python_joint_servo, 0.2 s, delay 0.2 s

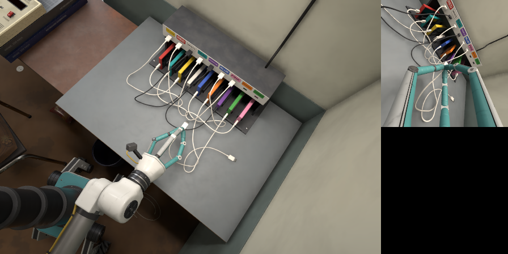R joints -40 3 12 130 -8 -22 83, 400 -416 109, 90 -24 -36, -7 -90 43, 0, tips 0 -7 199, 4 2 198, -6 5 199. Torso joints 465. Base. Camera 180 -464 841, 32 3 -95, 33 -94 8
arm.servo_j([-0.706, 0.060, 0.217, 2.266, -0.144, -0.390, 1.444])
arm.gripper.move(0.000)
arm.move_thumb(0.000, -0.007, 0.199)
arm.move_index(0.004, 0.002, 0.198)
arm.move_middle(-0.006, 0.005, 0.199)
torso.move(0.465)
base.move(0.000, 0.000, 0.000)

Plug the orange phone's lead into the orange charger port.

arm.servo_j([-0.690, 0.246, 0.320, 2.271, -0.028, -0.456, 1.571])
arm.move_thumb(0.000, -0.002, 0.197)
arm.move_index(-0.001, -0.001, 0.196)
arm.move_middle(0.001, 0.000, 0.196)
